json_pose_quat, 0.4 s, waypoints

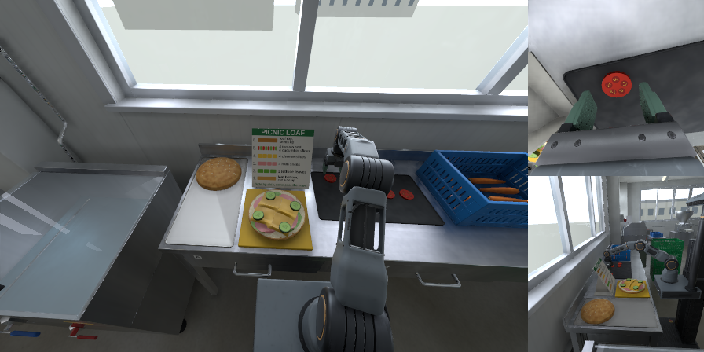R 646 -135 60, 0 -1 -100, -5 -100 1, 68. Base. Camera 21 170 648, 70 3 -72, 4 -100 0
{"arm": {"position": [0.646, -0.135, 0.060], "rotation": [0.006, 1.000, -0.023, 0.000], "gripper": 0.068}, "base": [0.000, 0.000, 0.000]}

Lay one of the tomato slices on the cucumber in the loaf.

{"arm": {"position": [0.641, -0.136, 0.016]}}
